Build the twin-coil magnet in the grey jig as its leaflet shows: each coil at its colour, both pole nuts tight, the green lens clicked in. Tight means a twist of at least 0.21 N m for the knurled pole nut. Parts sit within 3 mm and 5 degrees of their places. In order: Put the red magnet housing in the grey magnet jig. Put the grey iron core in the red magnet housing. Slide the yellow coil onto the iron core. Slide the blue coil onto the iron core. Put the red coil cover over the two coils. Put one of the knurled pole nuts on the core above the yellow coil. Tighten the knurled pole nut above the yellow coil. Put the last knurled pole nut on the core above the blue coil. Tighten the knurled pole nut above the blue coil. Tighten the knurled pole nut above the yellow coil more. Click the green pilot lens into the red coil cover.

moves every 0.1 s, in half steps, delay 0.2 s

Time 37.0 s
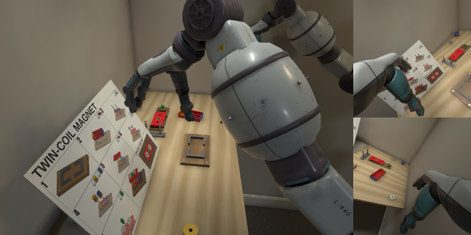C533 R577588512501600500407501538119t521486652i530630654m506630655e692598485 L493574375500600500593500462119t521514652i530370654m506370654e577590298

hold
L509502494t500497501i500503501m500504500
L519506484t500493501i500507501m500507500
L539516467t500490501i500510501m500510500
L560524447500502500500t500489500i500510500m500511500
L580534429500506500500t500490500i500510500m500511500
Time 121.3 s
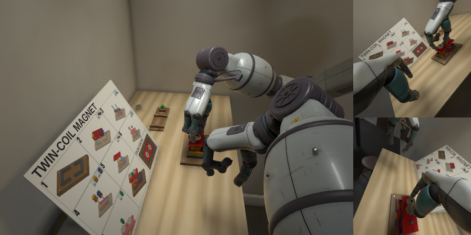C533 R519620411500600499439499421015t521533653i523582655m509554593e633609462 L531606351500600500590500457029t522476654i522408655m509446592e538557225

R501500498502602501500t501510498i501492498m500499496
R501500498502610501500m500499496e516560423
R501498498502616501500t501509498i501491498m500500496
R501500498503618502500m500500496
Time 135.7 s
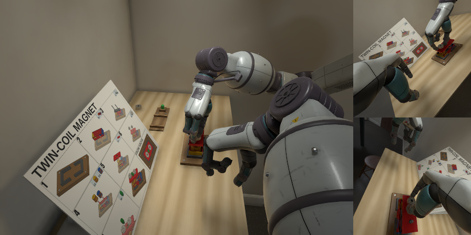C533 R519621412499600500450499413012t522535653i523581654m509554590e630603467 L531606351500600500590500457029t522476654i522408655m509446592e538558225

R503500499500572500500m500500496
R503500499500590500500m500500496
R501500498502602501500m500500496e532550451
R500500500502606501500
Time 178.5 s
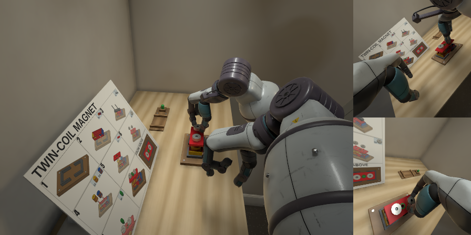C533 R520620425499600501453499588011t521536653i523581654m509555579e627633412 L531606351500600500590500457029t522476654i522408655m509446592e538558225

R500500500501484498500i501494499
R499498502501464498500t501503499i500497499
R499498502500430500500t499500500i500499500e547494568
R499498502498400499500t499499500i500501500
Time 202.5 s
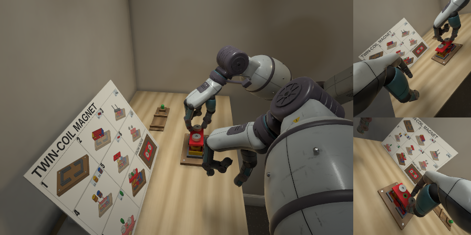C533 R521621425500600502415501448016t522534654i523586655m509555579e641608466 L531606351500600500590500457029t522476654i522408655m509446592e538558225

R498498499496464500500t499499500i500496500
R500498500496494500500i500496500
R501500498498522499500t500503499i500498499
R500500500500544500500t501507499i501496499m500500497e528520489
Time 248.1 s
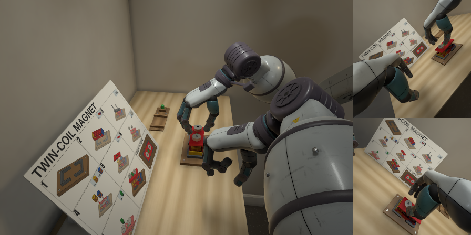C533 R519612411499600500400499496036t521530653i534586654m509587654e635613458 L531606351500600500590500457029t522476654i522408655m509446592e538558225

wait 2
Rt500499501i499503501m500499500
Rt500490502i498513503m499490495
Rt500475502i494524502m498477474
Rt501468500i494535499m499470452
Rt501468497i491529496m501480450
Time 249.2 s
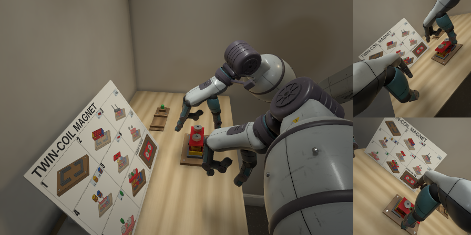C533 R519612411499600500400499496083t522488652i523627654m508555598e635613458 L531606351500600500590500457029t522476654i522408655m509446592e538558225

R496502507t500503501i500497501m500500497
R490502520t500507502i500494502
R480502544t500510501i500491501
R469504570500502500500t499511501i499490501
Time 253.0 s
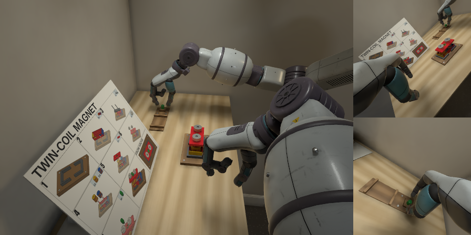C533 R485633488501600500401501516017t521532653i523584654m508554593e621598467 L531606351500600500590500457029t522476654i522408655m509446592e538558225

Ri500497501
R500504500t500504500
Ri500496500
Rt500505499i500496499m500500499
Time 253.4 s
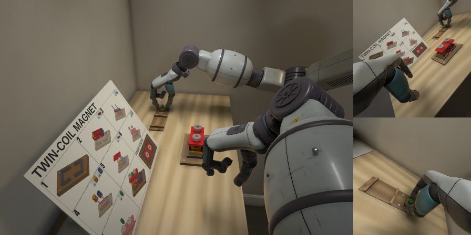C533 R485635488501600500401501515012t521535654i523582655m508554593e621599466 L531606351500600500590500457029t522476654i522408655m509446592e538558225

Rt500500499i500499500m500501500
Rt500499500m500501500
Rt500500501i500499500m500500501
Rt500503501i500495500
Rt500505500i501494500
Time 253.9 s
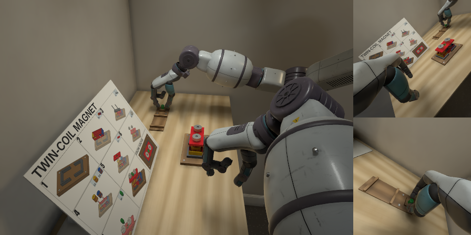C533 R485635488501600500401501515010t521537653i523580655m508555593e621599466 L531606351500600500590500457029t522476654i522408655m509446592e538558225

Rt500506500i501495500
Rt500506500i501494500
Rt500504499i500496499m500500499
Rt501507497i501492497m500500496
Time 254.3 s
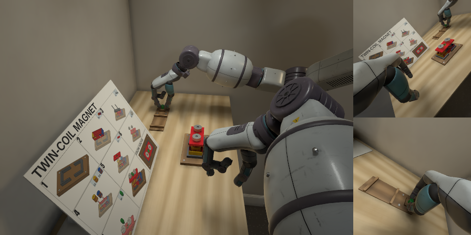C533 R485635488501600500401501515002t521542654i524575655m508555593e621599466 L531606351500600500590500457029t522476654i522408655m509446592e538558225

Rt501511496i502489496
Rm500500496
Rt501512497i502489497m500500496
Rm500500496
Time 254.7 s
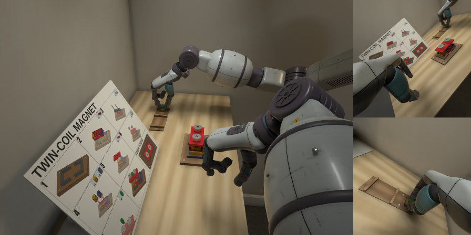C533 R485635488501600500401501515001t521543653i524573655m508555590e621599466 L531606351500600500590500457029t522476654i522408655m509446592e538558225

Rm500500496
hold
R500498500m500500496
R500488500
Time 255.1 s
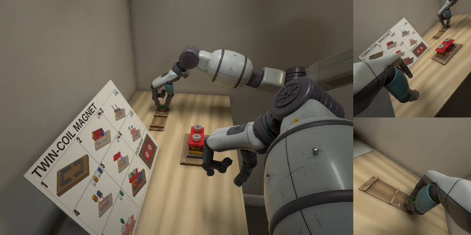C533 R485635488501600500401501515000t521543653i525573655m509555585e621599466 L531606351500600500590500457029t522476654i522408655m509446592e538558225

R501476498m500500496
R510452487
R523436470m500501497
R540430445500498500500
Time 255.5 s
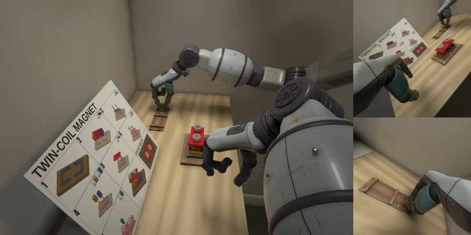C533 R485631488501600500401500516000t521543653i525573655m509555581e621598467 L531606351500600500590500457029t522476654i522408655m509446592e538558225

R556438422
R565448408
R566458402
R565468399499498497500
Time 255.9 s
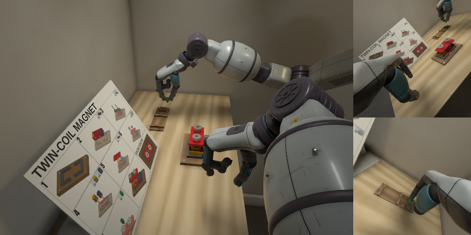C533 R494617475500600501401500515001t521543653i525573655m509556578e630600470 L531606351500600500590500457029t522476654i522408655m509446592e538558225

R563474396
R561480392497498498500
R557484390497496498500
R552490387
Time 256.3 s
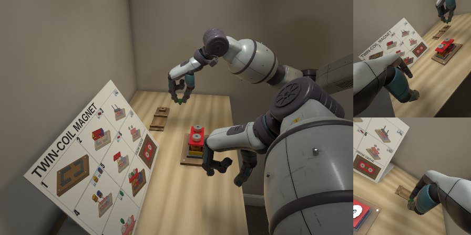C533 R508611453499600501401499514001t521543653i525573655m509556578e637604468 L531606351500600500590500457029t522476654i522408655m509446592e538558225

R546498385499498497500
R531514390499498497500
R517524405
R505534438498498499500t502511497i501488496
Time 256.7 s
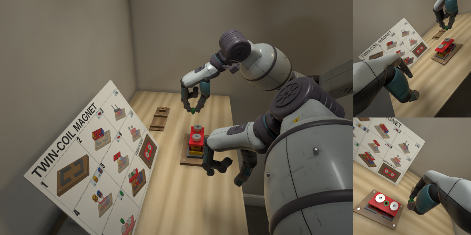C533 R518609430499600501401499512001t521543653i525573655m509556578e638610463 L531606351500600500590500457029t522476654i522408655m509446592e538558225

R500538469
R498532492498498499500
R498518499
R500506500
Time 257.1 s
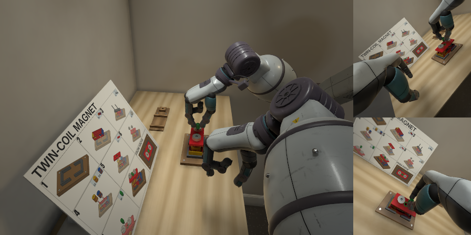C533 R520616418500600500401500511001t521543653i524573655m509556578e639614459 L531606351500600500590500457029t522476654i522408655m509446592e538558225

R500502500
hold
hold
hold
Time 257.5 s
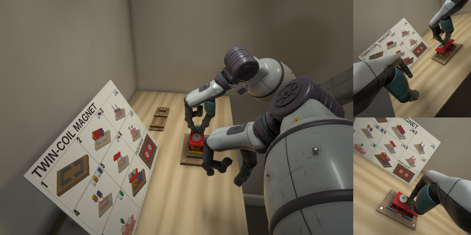C533 R520618418500600500401500511001t521543653i524573655m509556578e639614458 L531606351500600500590500457029t522476654i522408655m509446592e538558225

R500504500502500501500
R500508500
R500510500
R500508500
R500506500
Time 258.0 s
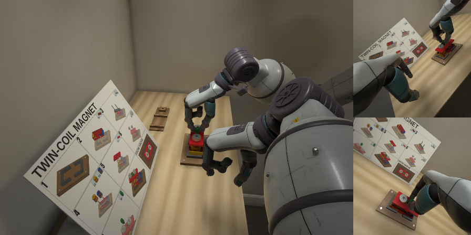C533 R519619418500600501401500511001t521543653i524573655m509556578e640614458 L531606351500600500590500457029t522476654i522408655m509446592e538558225

R500504500
R500504500
R500506500
hold
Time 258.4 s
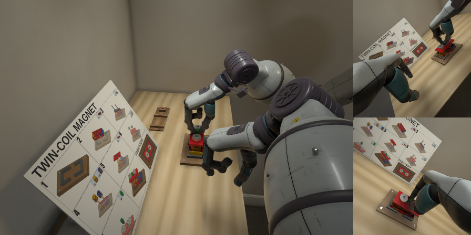C533 R519620418500600501401500511001t521543653i524573655m509556578e641614458 L531606351500600500590500457029t522476654i522408655m509446592e538558225

R500504500
hold
hold
hold
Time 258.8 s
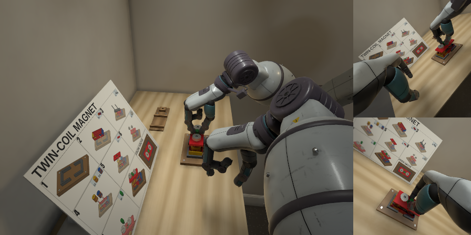C533 R519621418500600501401500511001t521543653i524573655m509556578e641615458 L531606351500600500590500457029t522476654i522408655m509446592e538558225

R500500500t503513496i503486495
R500502500t504520493i504479492m500500501
R500504500t503521493
R500506500t503522492i503478491
R500506500
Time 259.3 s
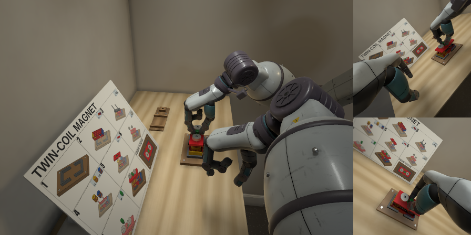C533 R519621418500600501401500511000t522544653i525572655m509556579e641615458 L531606351500600500590500457029t522476654i522408655m509446592e538558225

R500508500
R500510500
R500512500
R500514500
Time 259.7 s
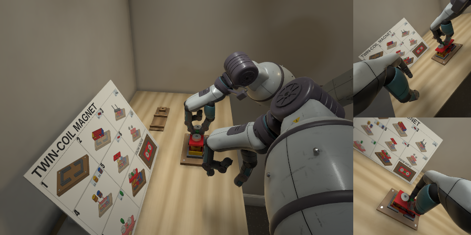C533 R519622418499600501401499510000t521544653i524572655m509556579e642615458 L531606351500600500590500457029t522476654i522408655m509446592e538558225

hold
R499516502
hold
hold
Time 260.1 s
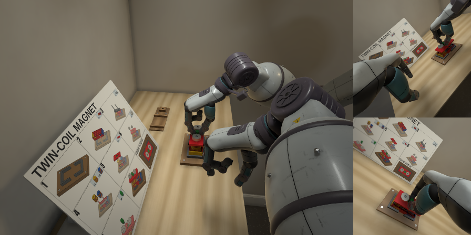C533 R519622418499600501401499511000t521544653i524572655m509556579e642615458 L531606351500600500590500457029t522476654i522408655m509446592e538558225

R500510500
R500504500
R500498500
R500494500
R500492500
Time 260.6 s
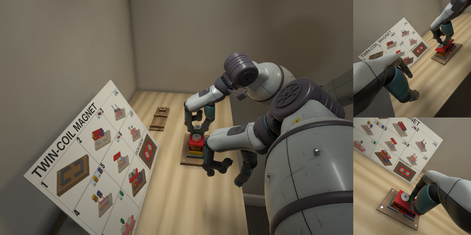C533 R519622418500600500401500511000t521544653i524572655m509556579e641615458 L531606351500600500590500457029t522476654i522408655m509446592e538558225

hold
hold
hold
hold
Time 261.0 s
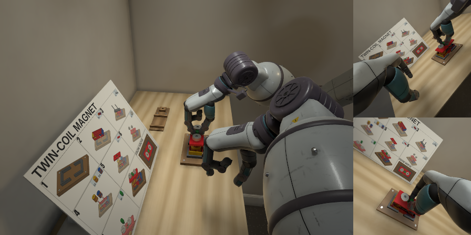C533 R519621418500600501401500510000t521544653i524572655m509556579e641615458 L531605351500600500590500457029t522476654i522408655m509446592e538558225

hold
R500498500
R500500500
hold
R503498499t502517495i503484495m500500499
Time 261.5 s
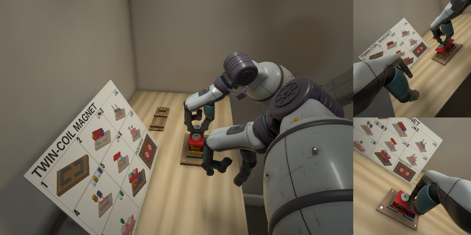C533 R519622418500600501401500510000t521544653i524572655m509556579e641615458 L531605351500600500590500457029t522476654i522408655m509446592e538558225

Rt501506498i501494498m500500499
Rt500499500i500500499m500500501
R500500500i499500500m500500501
Ri500501500
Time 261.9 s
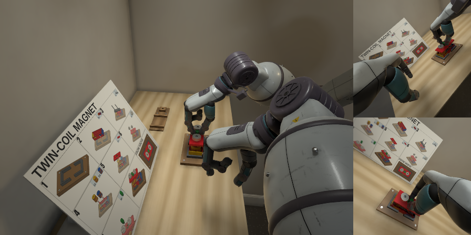C533 R519621418500600501401500511002t521542653i524573655m509556579e641615458 L531605351500600500590500457029t522476654i522408655m509446592e538558225

R500500500t500499500
Rt500497500i500502500
Rt500493500i499507500m500500502
Rm500499508
Rm500500506
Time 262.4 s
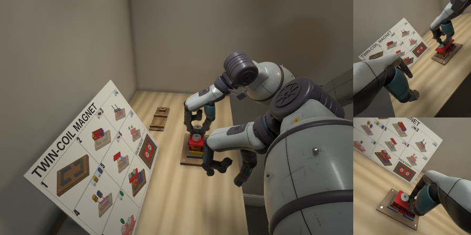C533 R519621418500600501401500511007t521538653i524577655m509556580e641615458 L531606351500600500590500457029t522476654i522408655m509446592e538558225

Rm500497506
Rm500498505
Rm500499505
hold
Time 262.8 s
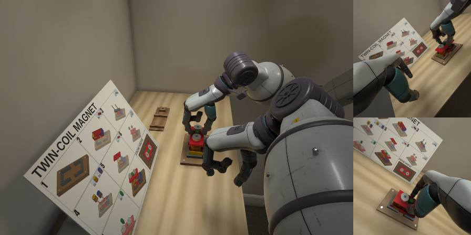C533 R519621418500600501401500511012t521534653i523582655m509553588e641615458 L531606351500600500590500457029t522476654i522408655m509446592e538558225

R500498500m500501502
Rm500501502
R500494500
R500486500
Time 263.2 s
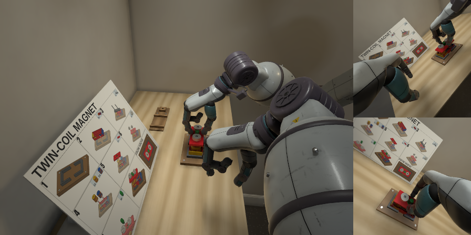C533 R519621418500600501401500511013t521534653i523582655m509554592e641615458 L531606351500600500590500457029t522476654i522408655m509446592e538558225

R500478500t500499500i499501500
R500474500t500495500i499505500
R503468499t501492500i499508500
R506448501t501489500i499510500
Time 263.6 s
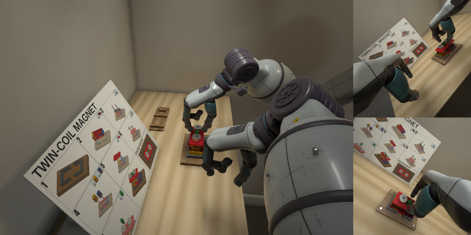C533 R519617418500600501401500511015t521533653i523583655m509554593e639614458 L531606351500600500590500457029t522476654i522408655m509446592e538558225

R516432505t500489500i499511500
R543430514t500490500i499510500
R571440522
R595460529
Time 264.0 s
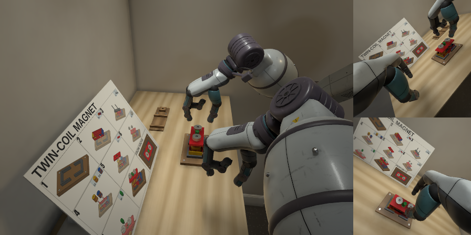C533 R524605420499600501401499511035t521520653i521596655m509554593e637610462 L531606351500600500590500457029t522476654i522408655m509446592e538558225

R601480530
R590496529e588492525
R571504522
R547508515
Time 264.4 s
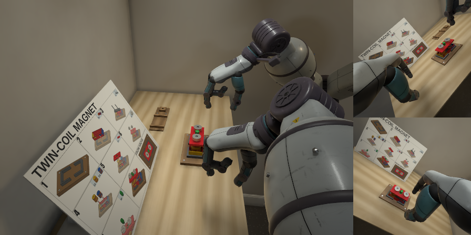C533 R543599426499600500401499511039t521517653i521599655m509554593e654607469 L531605351500600500590500457029t522476654i522408655m509446592e538558225

R529506510
R513504506
hold
R500500500
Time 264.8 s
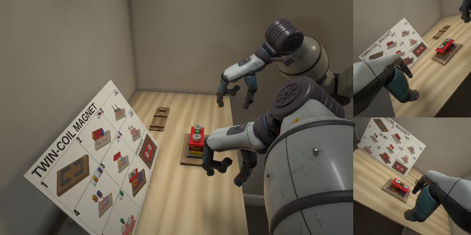C533 R550600428499600500401499511039t521517653i521599655m509554593e663607470 L531606351500600500590500457029t522476654i522408655m509446592e538558225

hold
hold
hold
hold
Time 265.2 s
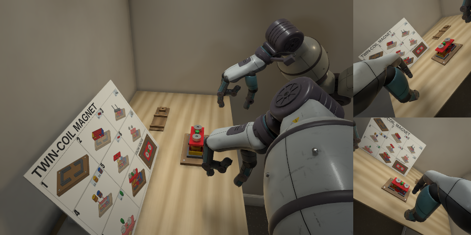C533 R550600428500600500401500511039t521517653i521599655m509554593e662607471 L531606351500600500590500457029t522476654i522408655m509446592e538558225

hold
hold
hold
hold
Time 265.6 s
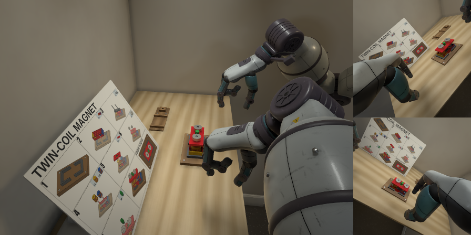C533 R550600428500600500401500511039t521517653i521599655m509554593e662607471 L531606351500600500590500457029t522476654i522408655m509446592e538558225

done
